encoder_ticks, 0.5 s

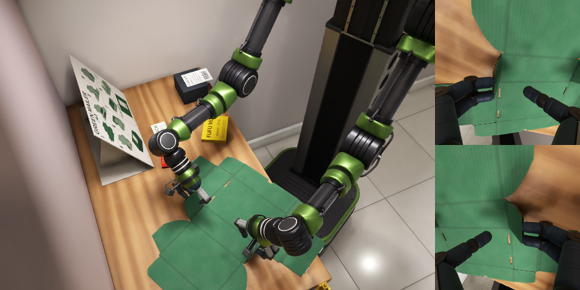R joints 1 29 64 51 -93 92, 641 -118 67, 0 18 -98, 1 -98 -18, 44, tips 0 -32 129, 12 29 129, -12 29 129. L joints 1 29 66 51 -93 93, 640 117 73, 0 -18 -98, 1 -98 18, 42, tips 0 32 129, 12 -27 128, -12 -27 128. Torso joints 658. Base. Camera 1060 364 1158, -46 -41 -79, -66 75 -1
2057,2381,2776,2625,992,3091,44,0,-32,129,12,29,129,-12,29,129,2057,2376,2797,2625,988,3111,42,0,32,129,12,-27,128,-12,-27,128,658,0,0,2048

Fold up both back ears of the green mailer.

2020,2380,2755,2700,1036,3096,43,0,-32,129,12,28,131,-12,28,131,2041,2385,2690,2755,1056,3038,46,0,33,129,12,-30,131,-12,-30,131,658,0,0,2048
